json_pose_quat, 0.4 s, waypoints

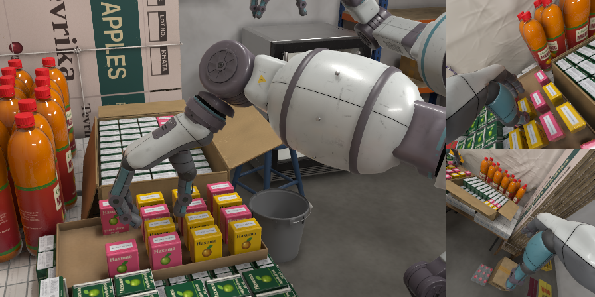R 451 -559 427, 0 0 -100, 100 0 0, 119, tips 21 -14 152, 30 130 154, 6 130 155. L 926 126 225, 3 0 -100, -100 -3 -3, 52, tips 21 -22 153, 34 -94 154, 9 -94 155. Base. Camera 992 775 622, -24 -88 -41, -96 26 0
{"right": {"position": [0.451, -0.559, 0.427], "rotation": [0.000, 0.707, 0.707, 0.000], "gripper": 0.119, "thumb": [0.021, -0.014, 0.152], "index": [0.030, 0.130, 0.154], "middle": [0.006, 0.130, 0.155]}, "left": {"position": [0.926, 0.126, 0.225], "rotation": [0.009, -0.719, 0.695, -0.012], "gripper": 0.052, "thumb": [0.021, -0.022, 0.153], "index": [0.034, -0.094, 0.154], "middle": [0.009, -0.094, 0.155]}, "base": [0.000, 0.000, 0.000]}

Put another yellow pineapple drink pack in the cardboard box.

{"left": {"position": [0.932, 0.126, 0.205]}}
